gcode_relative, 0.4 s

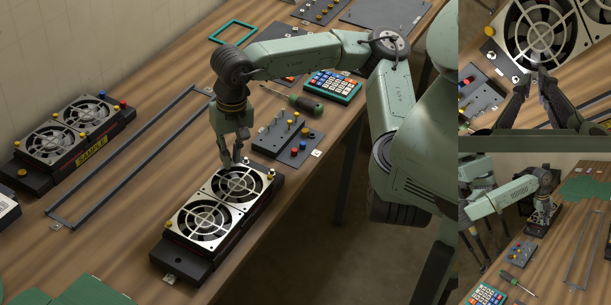R 609 9 81, 0 0 -100, 56 83 0, 13. Base. Camera 20 813 1025, 43 -59 -68, -80 -60 1

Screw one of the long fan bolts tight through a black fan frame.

G91 G1 X-1.4 Y-2.7 Z-0.3 A-0.1 B-0.2 C26.3 S0.0
